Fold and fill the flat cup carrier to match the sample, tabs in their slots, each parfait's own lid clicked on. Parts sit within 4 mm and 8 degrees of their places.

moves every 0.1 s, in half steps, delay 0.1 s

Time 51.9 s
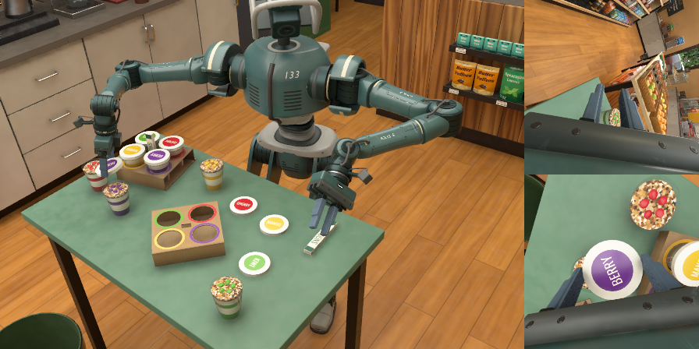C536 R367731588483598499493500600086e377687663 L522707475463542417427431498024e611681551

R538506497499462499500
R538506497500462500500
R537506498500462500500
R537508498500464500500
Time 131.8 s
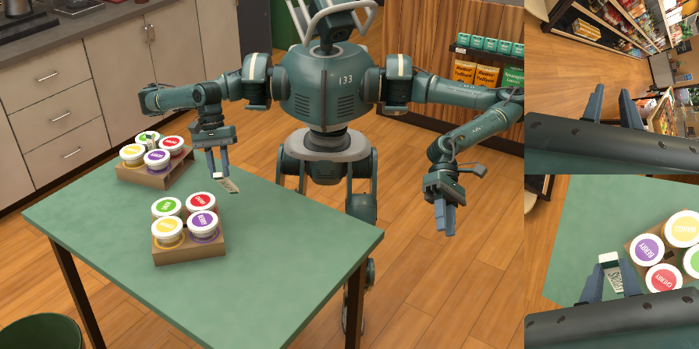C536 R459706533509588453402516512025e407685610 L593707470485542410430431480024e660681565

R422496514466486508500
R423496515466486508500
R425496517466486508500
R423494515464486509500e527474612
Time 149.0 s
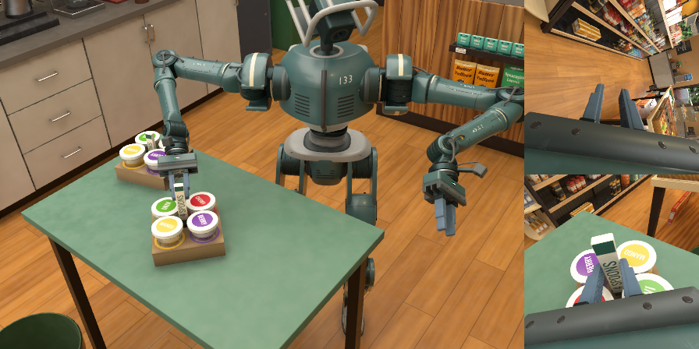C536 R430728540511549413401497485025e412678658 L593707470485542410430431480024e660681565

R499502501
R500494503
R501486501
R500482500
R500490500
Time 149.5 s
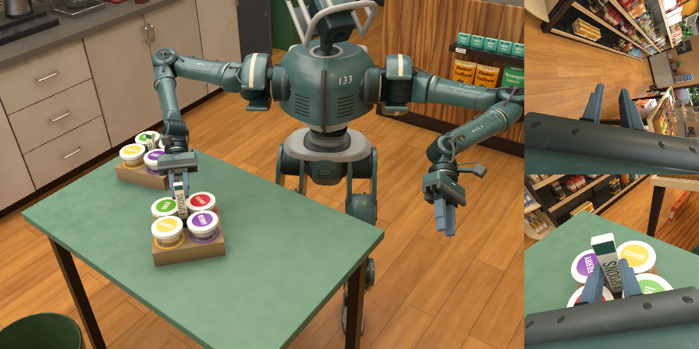C536 R430727540511550414401497485025e412677658 L593707470485542410430431480024e660681565

hold
hold
R500498500496500498500
R501494499492498497500
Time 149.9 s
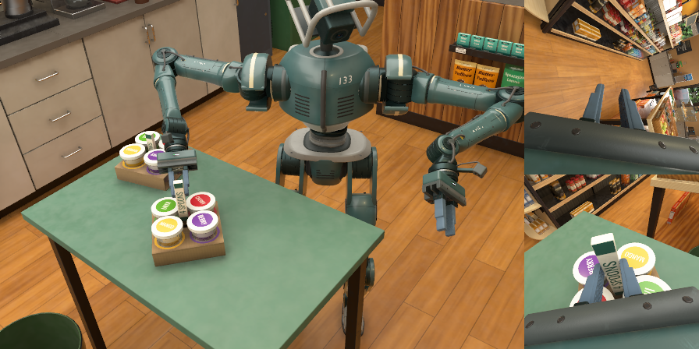C536 R431726540511550414401497485025e412676658 L593707470485542410430431480024e660681565

R503494497490498496500
R503494497490498496500
R503484497490498496500
R500474497492498497500
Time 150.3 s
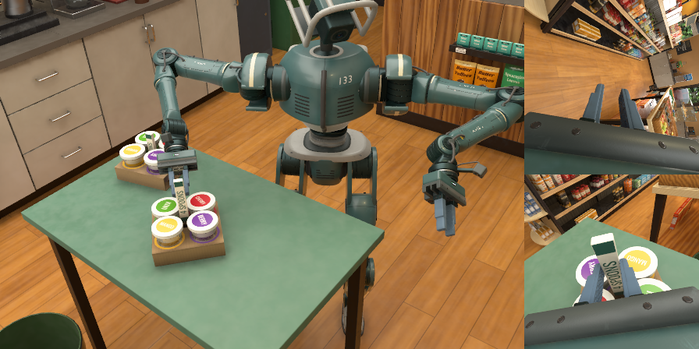C536 R431725540514544411401499484025e412677659 L593707470485542410430431480024e660681565

R501462499
R500456500499500499500
R496462504e510448502
R487470507e511464509
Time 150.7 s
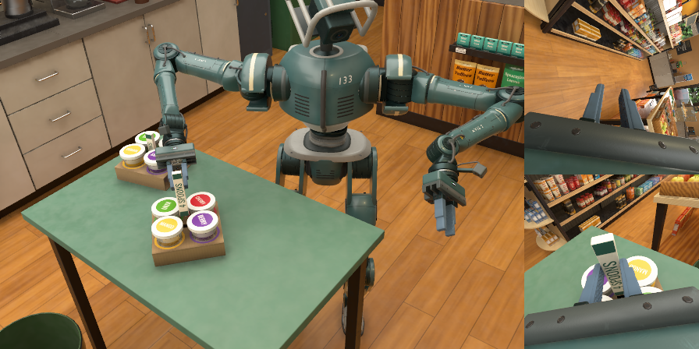C536 R431717540515540410401500484025e413672660 L593707470485542410430431480024e660681565

R478478512
R470486518
R464496523
R461502526
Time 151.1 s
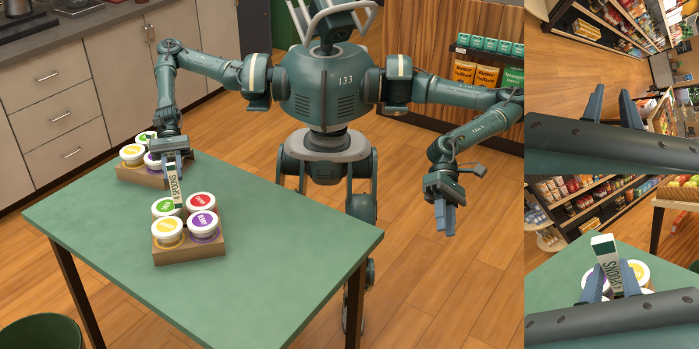C536 R427712542515540409401500484025e416672665 L593707470485542410430431480024e660681565

R467508523
R481516512
R494520503
R499516499
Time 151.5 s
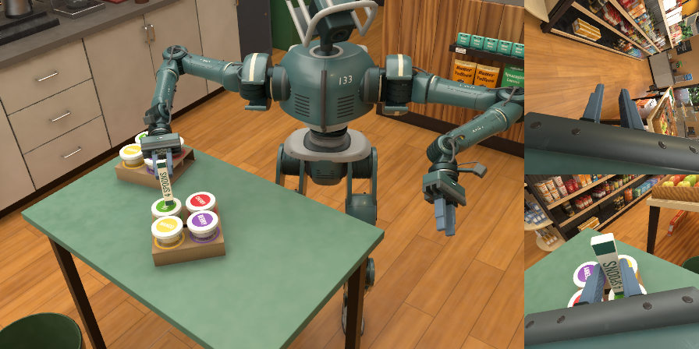C536 R420714547515540409401500484025e418680670 L593707470485542410430431480024e660681565

R500510500
hold
hold
hold
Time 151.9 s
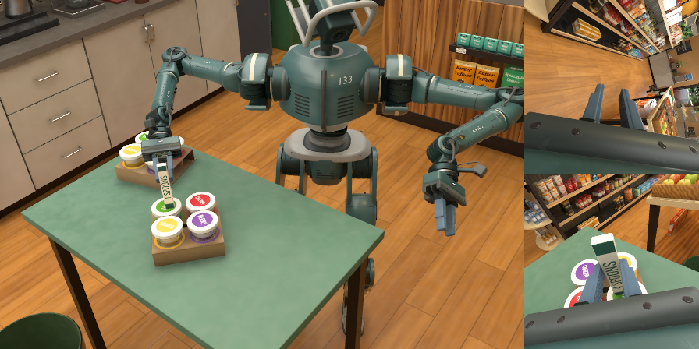C536 R420716546515540409401500484025e418681670 L593707470485542410430431480024e660681565

R500502500500498500511
hold
hold
hold
R500496500503500500500
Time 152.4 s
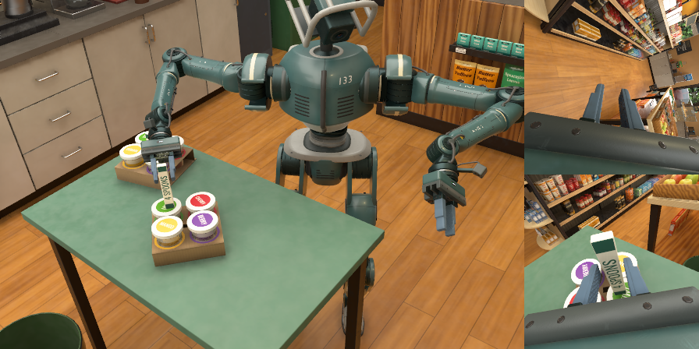C536 R420717546516540409401500483036e418681670 L593707470485542410430431480024e660681565

R499492499506500500500
R500486497507500502500
R500484497510500502500
R501482499510500502500
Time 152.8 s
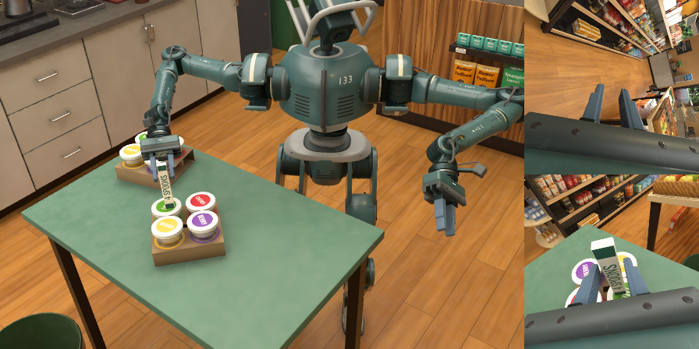C536 R420715546515543411401500483036e417679669 L593707470485542410430431480024e660681565

R499482499511502503500e497470489
R500482497511502503500e497474491
R501484499510500502500e497484491
R500488500506500500500
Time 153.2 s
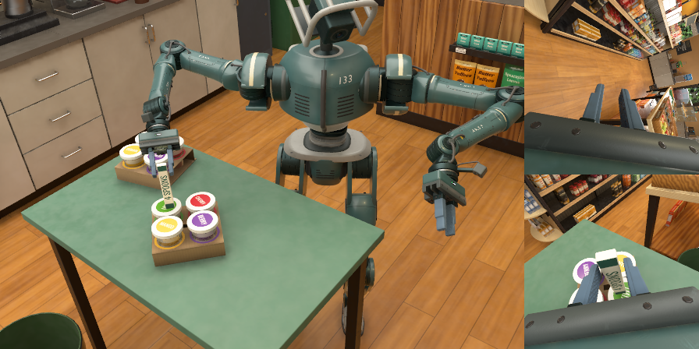C536 R420711546514550415401500484036e417673667 L593707470485542410430431480024e660681565

R499494499503500500500
hold
R500500500
R501500501500500500487
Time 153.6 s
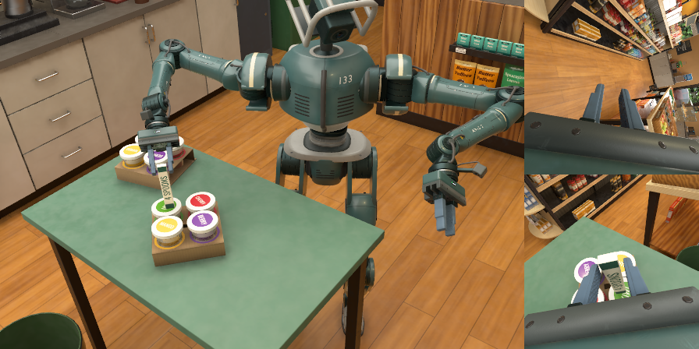C536 R420709545514553416401500484036e416672666 L593707470485542410430431480024e660681565

hold
R500500500
hold
hold
hold
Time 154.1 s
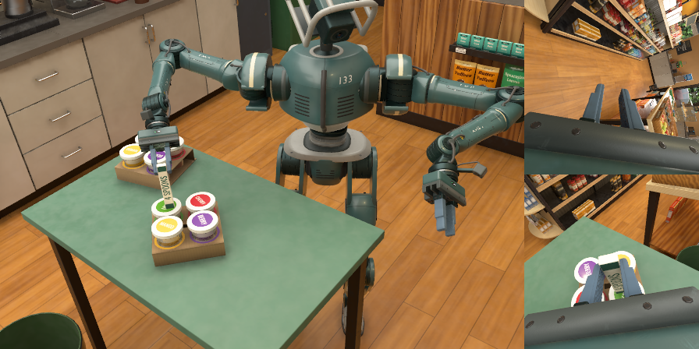C536 R420709546514553416401500484025e416672666 L593707470485542410430431480024e660681565

R506488497
R514478492
R529482484
R540494475
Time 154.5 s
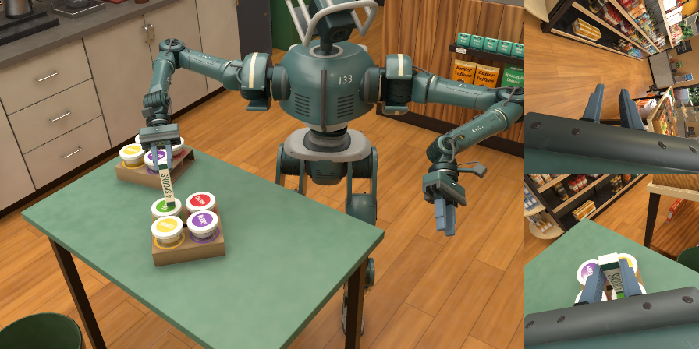C536 R422707545514553416401500484025e416672666 L593707470485542410430431480024e660681565

R545504471
R540510475
R527528485
R510544493
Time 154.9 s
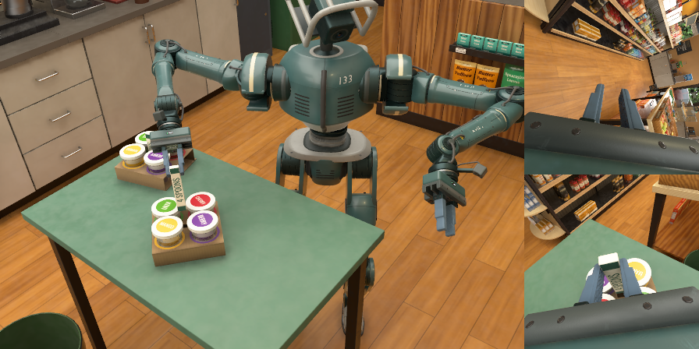C536 R431708539514553416401500483025e414670660 L593707470485542410430431480024e660681565

R501550499
R499546501
R500536500
R500526500
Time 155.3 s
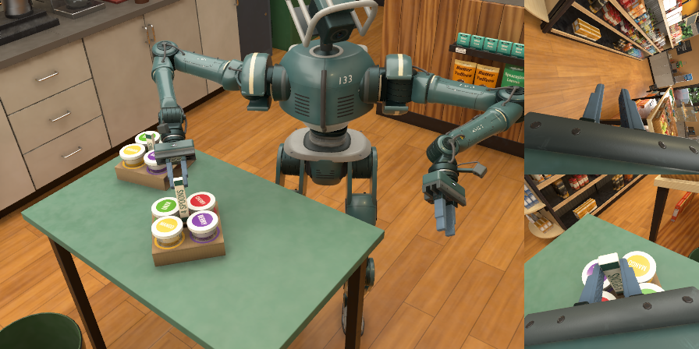C536 R431718539514553416401500483025e412670657 L593707470485542410430431480024e660681565

R500514500
hold
hold
R497502500
hold
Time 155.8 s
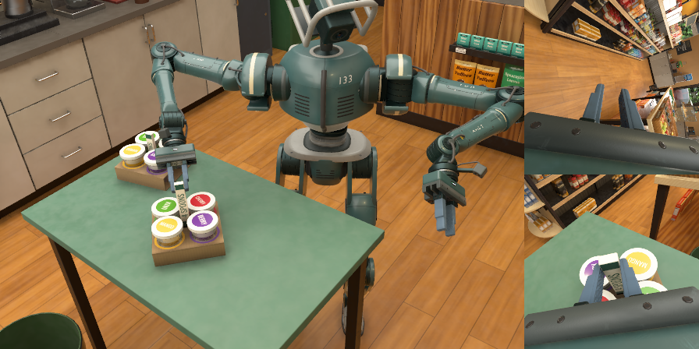C536 R431721539514553416401500483025e412671656 L593707470485542410430431480024e660681565

R497506500
R499508501
R500514500
R500516500
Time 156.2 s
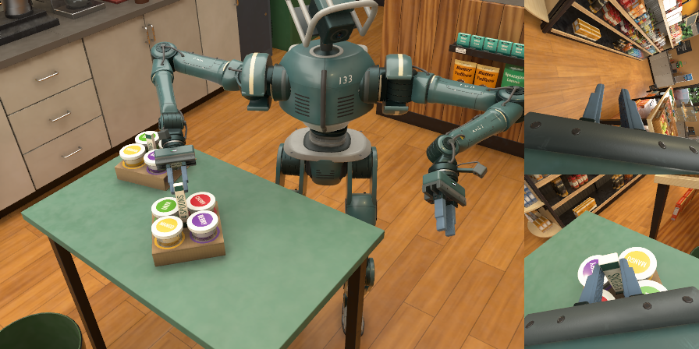C536 R431722539514553416401500483025e412671656 L593707470485542410430431480024e660681565

hold
R500502500
hold
hold
R500516500
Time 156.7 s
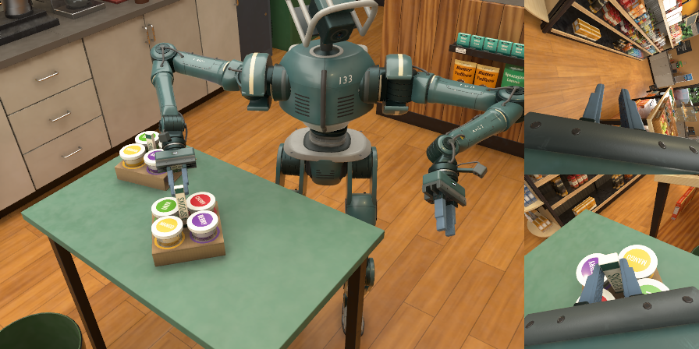C536 R431724539514553416401500483025e411671655 L593707470485542410430431480024e660681565

R500532500
R501542499
R501540499
R500532500
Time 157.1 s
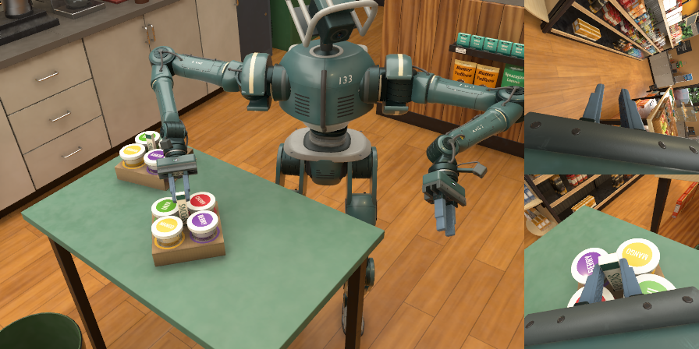C536 R431731539514553416401500483025e410674654 L593707470485542410430431480024e660681565

R500520500
R500510500
hold
hold
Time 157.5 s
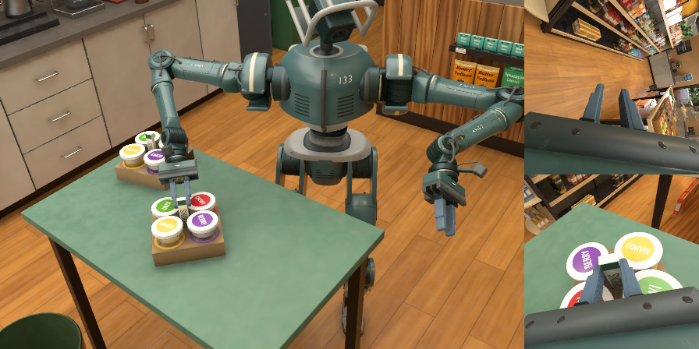C536 R431734539514553416401500483025e410676653 L593707470485542410430431480024e660681565

hold
hold
hold
R497502500
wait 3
R499502501500500500519
hold
hold
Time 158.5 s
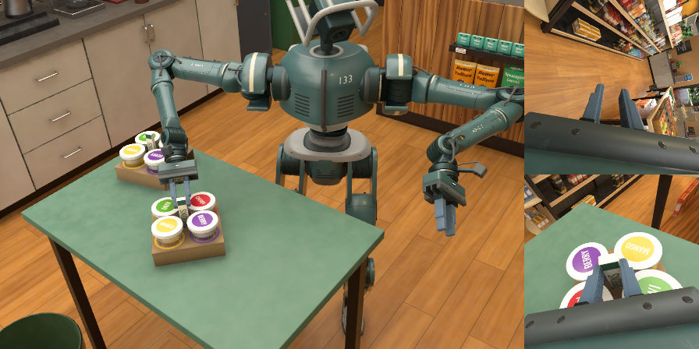C536 R431734539515552416401500483026e410676653 L593707470485542410430431480024e660681565

hold
hold
hold
R500494506
R497486520
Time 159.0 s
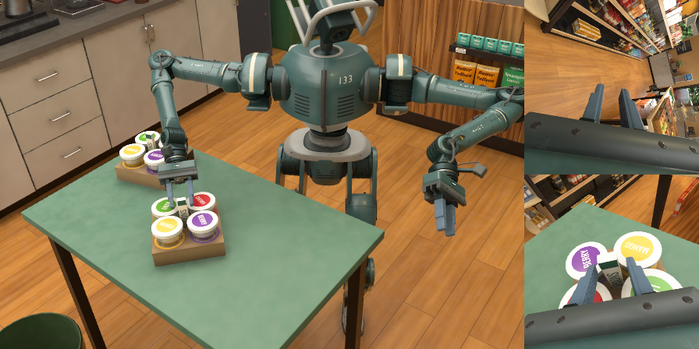C536 R431735539514553416401500483044e410676653 L593707470485542410430431480024e660681565

R495480530
R497478528
R497478525
R498478524e518444510
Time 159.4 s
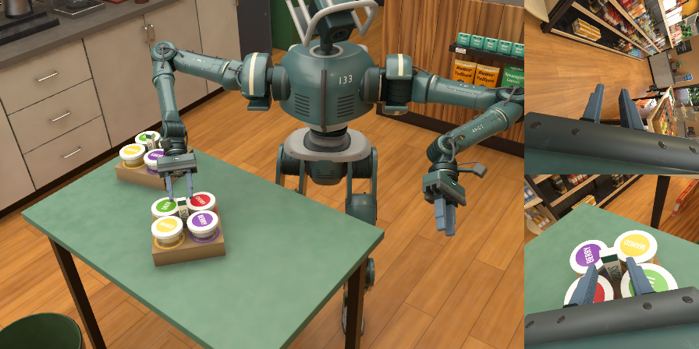C536 R430731544514553416401500483044e412670657 L593707470485542410430431480024e660681565

R494476525e524422496
R492468527e536388477
R495450532e560358465
R498438532e574364468
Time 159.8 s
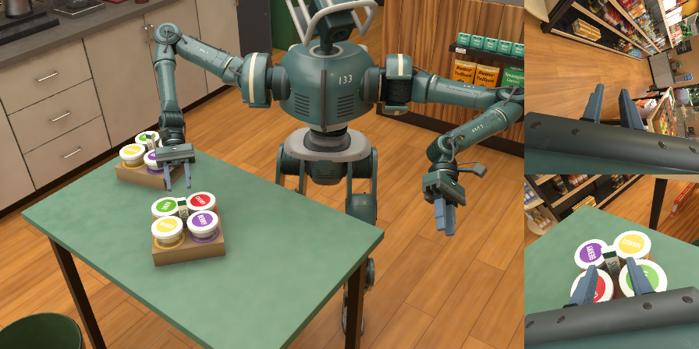C536 R428725550514553416401500484044e418652657 L593707470485542410430431480024e660681565

R501448527
R500468520
R496486510
hold
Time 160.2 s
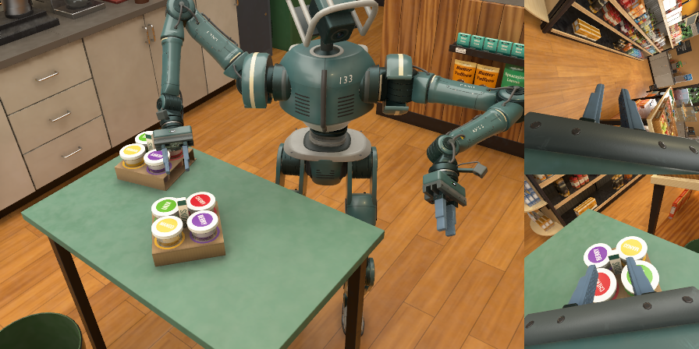C536 R428714555514553416401500483044e431631652 L593707470485542410430431480024e660681565

hold
hold
hold
hold
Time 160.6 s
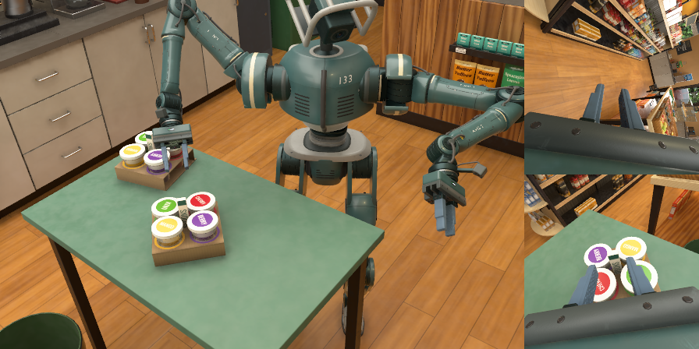C536 R428714556514553416401500483044e432630652 L593707470485542410430431480024e660681565

hold
hold
hold
hold
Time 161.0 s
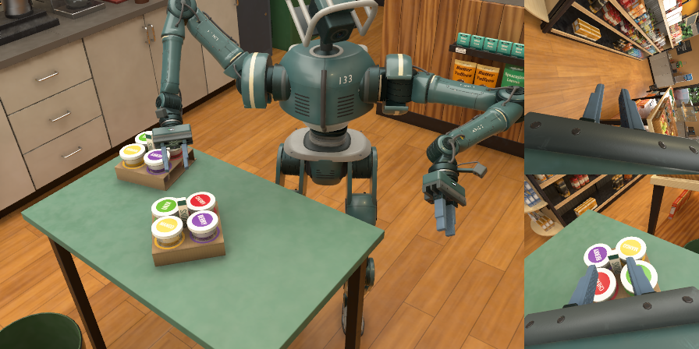C536 R428714556514553416401500483044e432630652 L593707470485542410430431480024e660681565

done
